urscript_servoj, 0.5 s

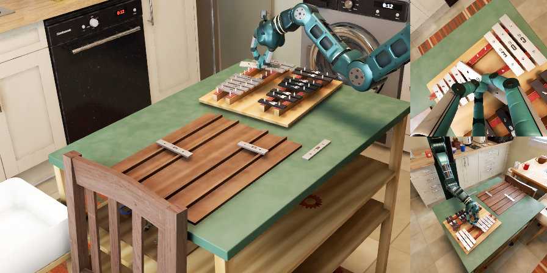R joints -15 38 85 25 -63 139, 681 207 103, 44 13 -89, -54 -75 -38, 11, tips 0 10 142, 13 8 152, -14 8 152. Torso joints 623. Base. Camera -891 1003 802, 82 -31 -48, -38 -92 -5
servoj([-0.2642, 0.6620, 1.4782, 0.4411, -1.1058, 2.4305])
rq_move(235)
set_thumb([0.000, 0.010, 0.142])
set_index([0.013, 0.008, 0.152])
set_middle([-0.014, 0.008, 0.152])
set_torso([0.623])
set_base([0.000, 0.000, 0.0000])

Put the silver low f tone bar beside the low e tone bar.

servoj([-0.1945, 0.8089, 1.1463, 0.3569, -0.9182, 2.7257])
rq_move(255)
set_index([-0.011, -0.006, 0.135])
set_middle([0.011, -0.006, 0.135])
set_base([0.000, 0.000, 0.0001])
